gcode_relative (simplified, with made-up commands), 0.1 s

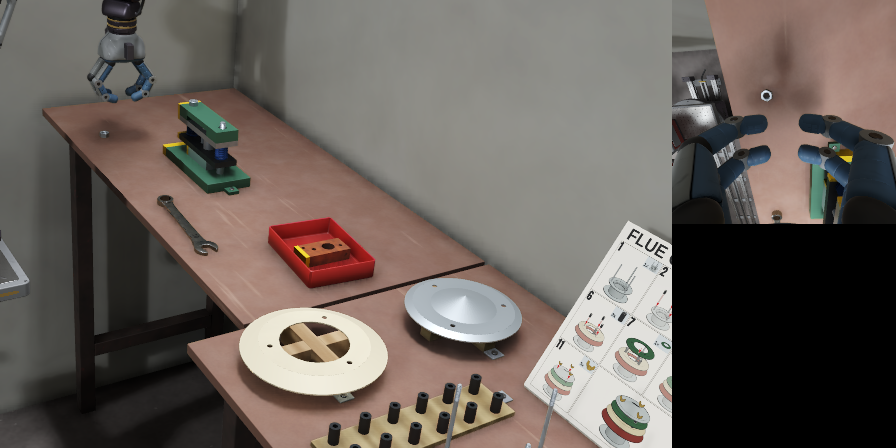R 744 334 952, -1 0 -100, 100 -5 -1, 30, tips 19 -23 130, 18 23 131, -18 22 131, -18 -23 130. Camera 25 -1435 1650, 54 71 -45, 83 -55 10

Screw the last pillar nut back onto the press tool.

G91 G1 X-2.5 Y4.2 Z-7.6 A0.0 B0.0 C10.0 S29.7
